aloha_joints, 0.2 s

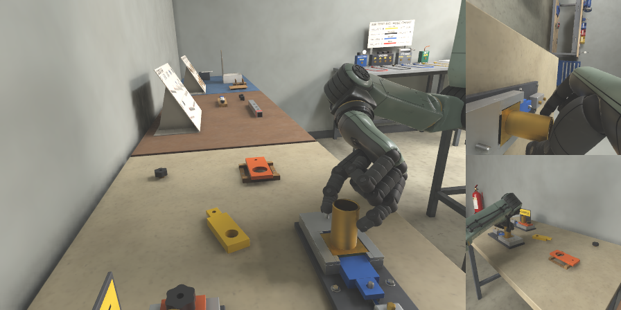R joints -30 -6 116 51 -80 -122, 383 367 92, 51 57 -64, -75 66 0, 27, tips 20 24 149, 20 86 150, 8 53 76, -13 51 68. Torso joints 705. Camera 461 799 351, 21 -91 -35, -98 -20 -6
[-0.516, -0.099, 2.025, 0.898, -1.388, -2.123, 0.24, 0.020, 0.024, 0.149, 0.020, 0.086, 0.150, 0.008, 0.053, 0.076, -0.013, 0.051, 0.068, 0.705]

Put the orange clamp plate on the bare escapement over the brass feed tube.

[-0.513, -0.089, 2.057, 0.893, -1.417, -2.091, 0.36, 0.020, 0.014, 0.149, 0.020, 0.097, 0.150, 0.008, 0.054, 0.084, -0.013, 0.049, 0.077, 0.705]
